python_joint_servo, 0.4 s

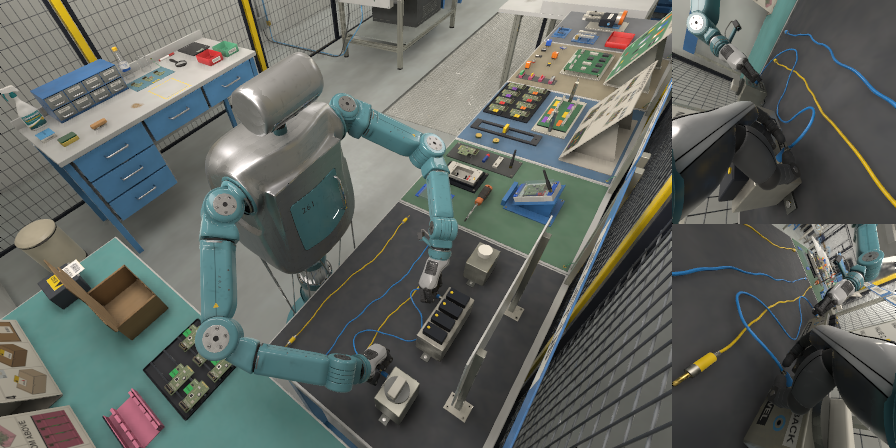R joints 53 49 -70 82 101 -48 -86, 489 -225 38, 30 2 -95, -8 100 0, 7, tips 18 31 106, 18 63 108, 7 44 74. L joints 60 31 -82 86 74 -38 -45, 488 62 38, 28 0 -96, -4 100 -1, 7, tips 18 -31 107, 18 -63 108, 6 -43 74. Torso joints 410. Base. Camera 712 -499 1056, -49 46 -74, 77 62 -13
right.servo_j([0.921, 0.850, -1.224, 1.428, 1.755, -0.841, -1.509])
right.gripper.move(0.007)
right.move_thumb(0.018, 0.031, 0.106)
right.move_index(0.018, 0.063, 0.108)
right.move_middle(0.007, 0.044, 0.074)
left.servo_j([1.040, 0.549, -1.437, 1.498, 1.296, -0.671, -0.778])
left.gripper.move(0.007)
left.move_thumb(0.018, -0.031, 0.107)
left.move_index(0.018, -0.063, 0.108)
left.move_middle(0.006, -0.043, 0.074)
torso.move(0.410)
base.move(0.000, 0.000, 0.000)

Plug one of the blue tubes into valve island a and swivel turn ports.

right.move_index(0.018, 0.063, 0.107)
right.move_middle(0.007, 0.044, 0.075)
left.servo_j([1.036, 0.555, -1.437, 1.499, 1.297, -0.668, -0.784])
left.move_thumb(0.017, -0.030, 0.107)
left.move_middle(0.006, -0.043, 0.075)
